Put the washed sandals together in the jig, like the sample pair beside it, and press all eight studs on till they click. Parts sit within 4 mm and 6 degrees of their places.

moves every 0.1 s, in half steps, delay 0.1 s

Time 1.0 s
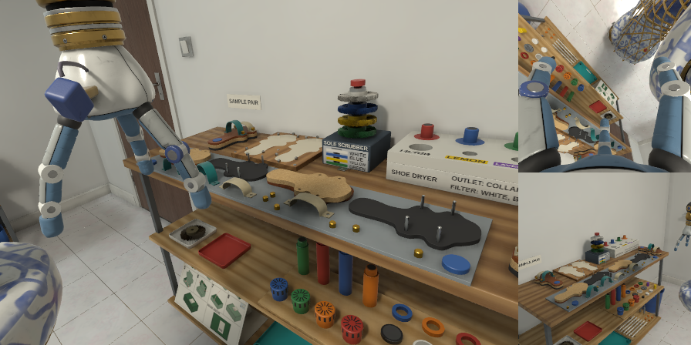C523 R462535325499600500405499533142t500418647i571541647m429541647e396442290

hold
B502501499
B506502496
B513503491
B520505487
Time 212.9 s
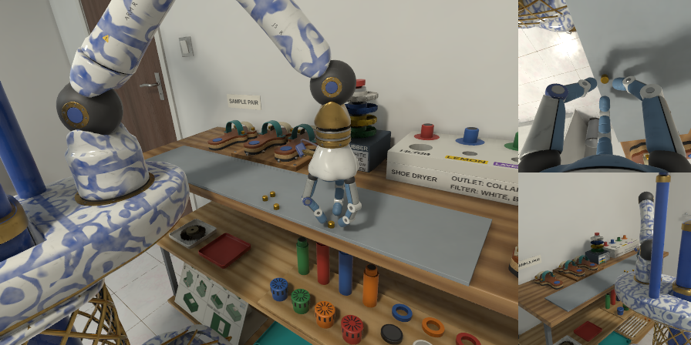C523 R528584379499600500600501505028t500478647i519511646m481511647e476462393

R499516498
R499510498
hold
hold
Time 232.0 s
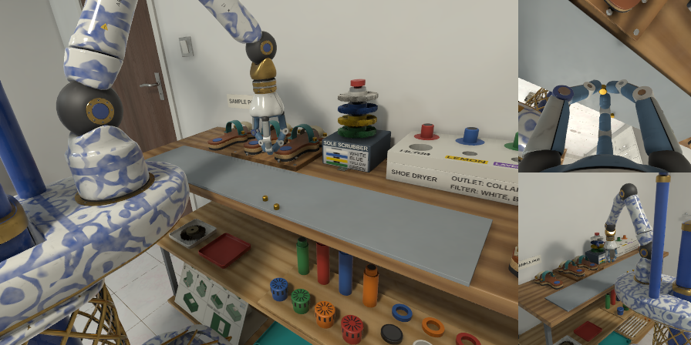C523 R502568451499600499570500429011t500486646i510506645m488508646e448449427

R510500604502554499500
R517500604502552499500
R521500603502550499500
R522500602502548499500e511542556
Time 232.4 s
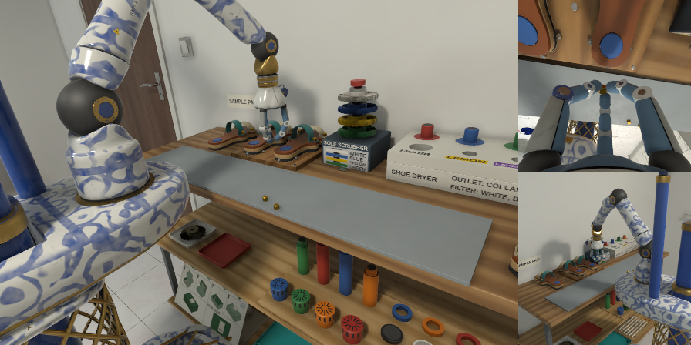C523 R505568475499600499537500407011t500486646i510506645m488508646e449457441

R522500602502546499500e513548555
R524502600502546499500e513554557
R525504597502544499500
R524508589502542499500
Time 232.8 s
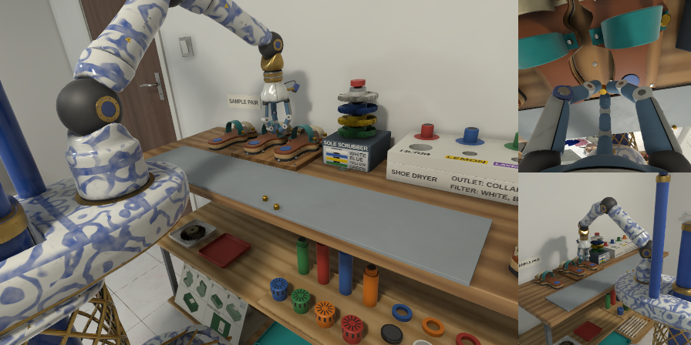C523 R510568497499600499503499400011t500486646i510506645m488508646e452469454

R523514579500538500500
R518518559501528497500
R510522537501516497500
R504518518502508499500
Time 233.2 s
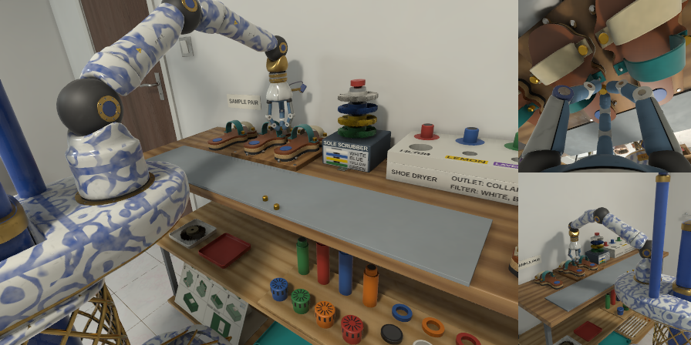C523 R513572511500600499481499402011t500486646i510506645m488508646e455482462

hold
hold
hold
hold
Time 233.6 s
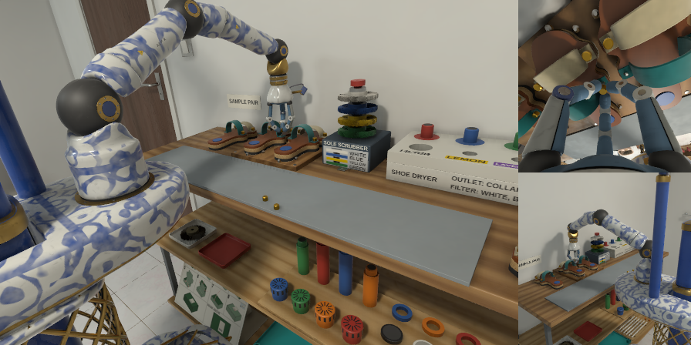C523 R514573511500600500480500402011t500486646i510506645m488508646e456483462

R502506499
R501512497
R499514498
R500512500
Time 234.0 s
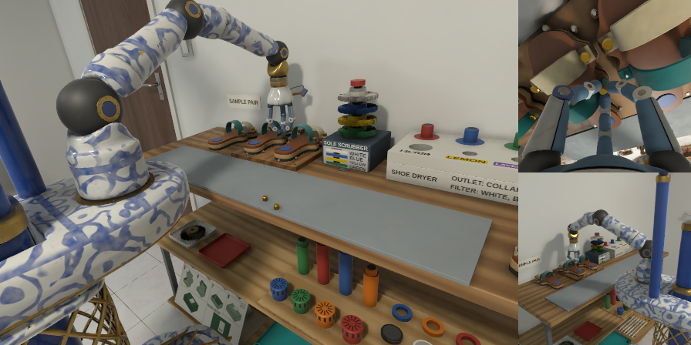C523 R514575511500600500480499402011t500486646i510506645m488508646e456484462

R500508500
hold
hold
hold
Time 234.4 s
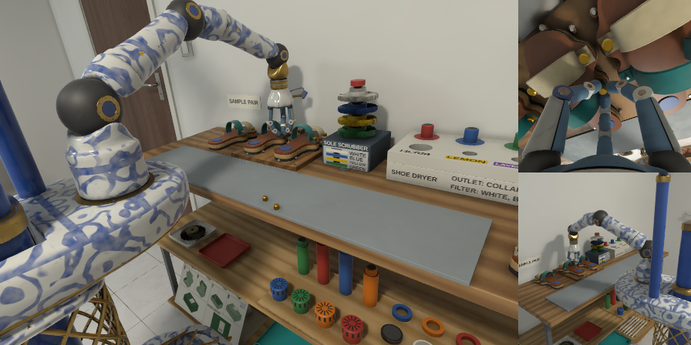C523 R514576511500600500480500402011t500486646i510506645m488508646e456484462

Rt500501500m501498500
Rt500499500m501500500
Ri501501500m499500500
Rt500498500i502501500m498501500
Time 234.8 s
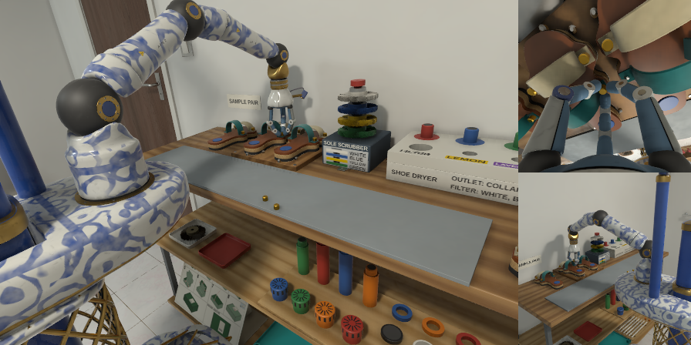C523 R514576511500600500480500402012t500485646i510506645m487509647e456484462

Rt500497500i503502500
Rt500496500i503502500m497501499
hold
Rt500497500m499501500
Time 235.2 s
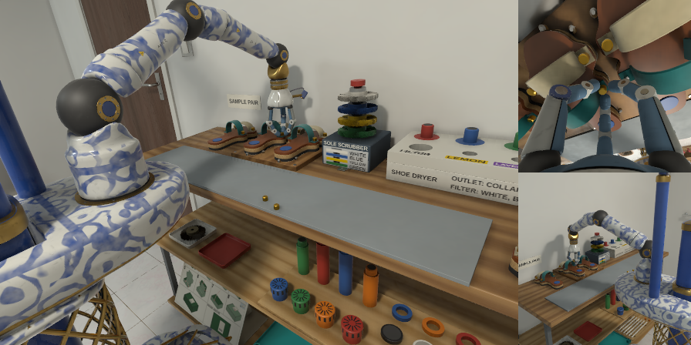C523 R514576511500600500480500402018t500482646i513508645m484510646e456484462

hold
hold
R500486500t500500501i500500501m501498500
R500476500t500503501i498499501m503497500
R497482499i498498501m504497500
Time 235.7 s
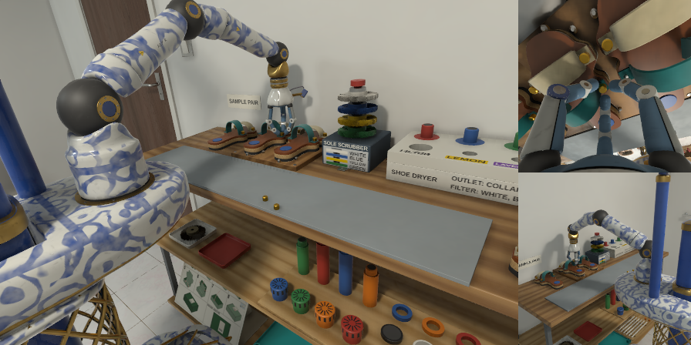C523 R514574511500600500480500402018t500482647i513508646m485509646e456483462

R496492495t500505500i497498500
R496496495t500505500i496497500m504497500
R496498495t500505500i496498500m504497500
R497502497t500505500i496498500m504497500
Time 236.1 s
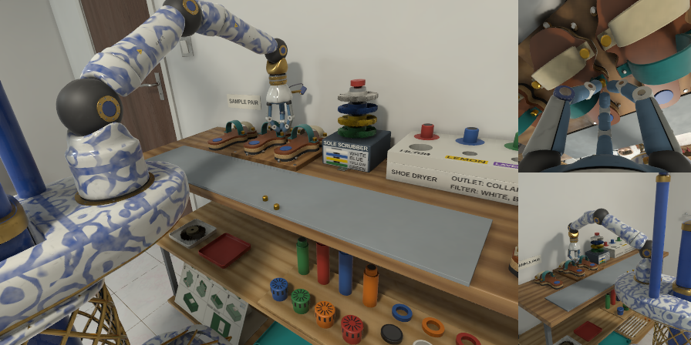C523 R513572510500600500480500402007t500488647i509505647m490506647e455482461

R497508499t500505500i496498500m505498500
R498518501t500505500i496497500m505498500
R501526502i498498500m503499500
R500536500t500516491i480488485m520488485
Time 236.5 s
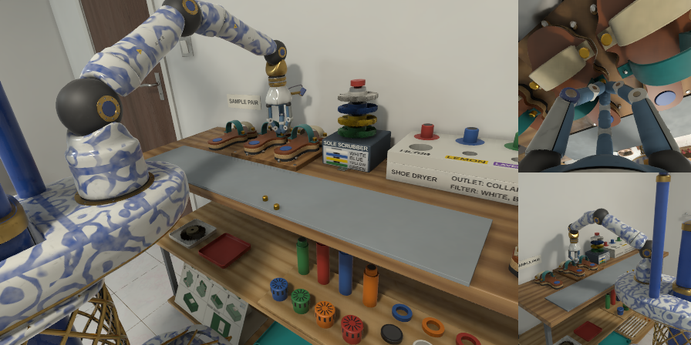C523 R513574511500600501480501402000t500494646i507505648m493505648e455482462

R499546498t500529479i464479464m536478464
R499546496t500535470i458474447m542474447
Rt500534470i458474446m542474446
Ri458474445m542474445
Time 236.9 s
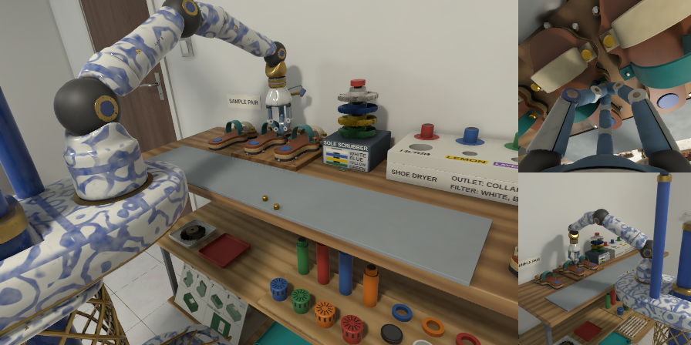C523 R513575511501600501480501402000t500498643i505505646m495505646e455483462

R501540496i458474446m542474446
R501528496
R500512494
R499500492
R499488492
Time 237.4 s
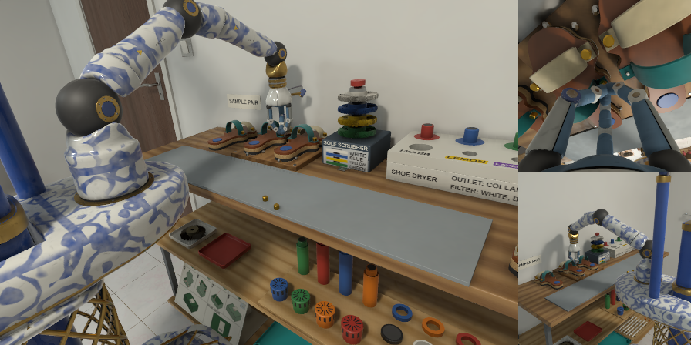C523 R513575511500600500480500402000t500498643i505505646m495505646e455482462

R499486496
hold
hold
hold
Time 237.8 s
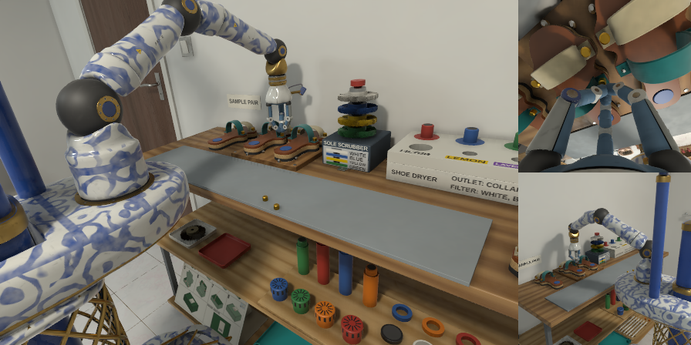C523 R513573510500600500480500402000t500498643i505505646m495505646e455481461

R502500499t500529475i461475453m539476453
R504500499t500513490i477484478m523484478
R506500500500502500500t500491501i502499496m499499496
R506500500t500483503i512505500m488505500
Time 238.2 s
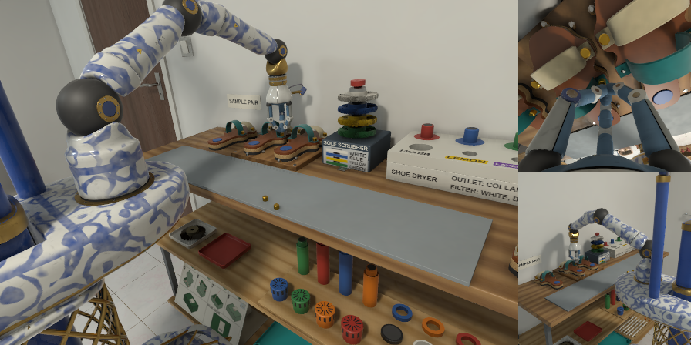C523 R513573510500600500480500402000t500496643i505504646m494504646e455482461

R504504499t500485503m489507501
R502510499m491506503
R500516500t500497501
R500518500m499500501
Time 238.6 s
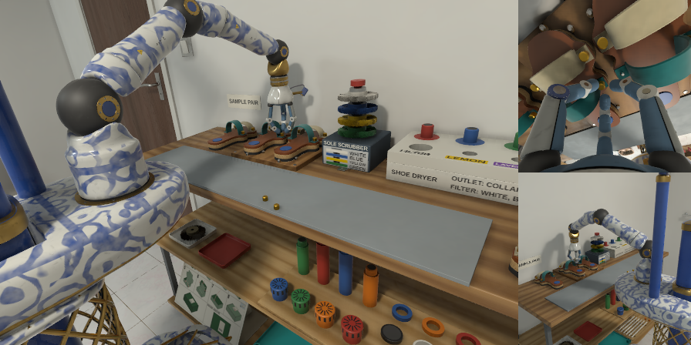C523 R514574510500600500479500402022t500480646i516510646m484510646e456483462

hold
hold
R500500500
hold
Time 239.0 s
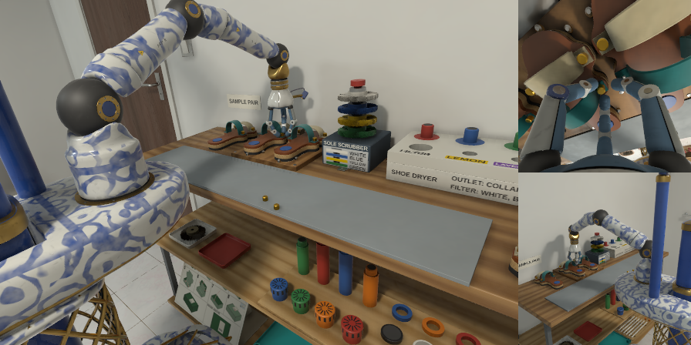C523 R514576510500600500479500402023t500480647i517510646m483510647e456484462

Rt500503500i498499500m503498499
Rt500505500i497498500m505497499
Rt500505500m505497500
Rt500505500i496498500m504497500
Rt500500499i496498500m499500500
